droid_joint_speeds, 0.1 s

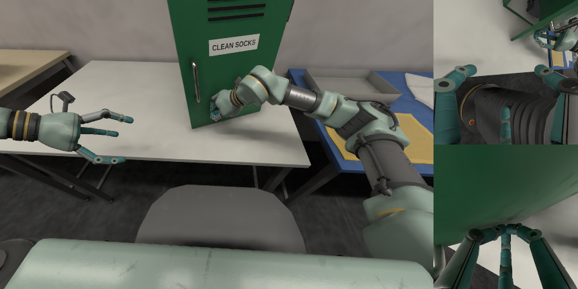R joints 80 26 -76 110 -142 79 14, 550 39 904, 44 51 -73, -48 -56 -68, 0, tips 0 -7 146, 6 4 147, -7 4 147. L joints 60 101 -54 135 -77 54 -41, 356 298 959, 43 -61 -67, 38 -55 74, 111, tips 0 63 147, 55 -32 147, -55 -32 146. Torso joints 248. Base. Head 3 52. Camera 99 6 1277, 61 3 -79, 5 -100 0

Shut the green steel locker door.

[0.04, -0.21, -0.01, -0.39, -0.01, -0.01, -0.01, 1.00, 0.000, 0.000, 0.000, 0.000, 0.000, 0.000, 0.000, 0.000, 0.000, 0.00, 0.00, 0.00, 0.00, 0.00, 0.00, 0.01, 0.22, 0.000, 0.000, 0.000, 0.000, 0.000, 0.000, 0.000, 0.000, 0.000, 0.000, 0.000, 0.000, 0.00, 0.00, 0.00]
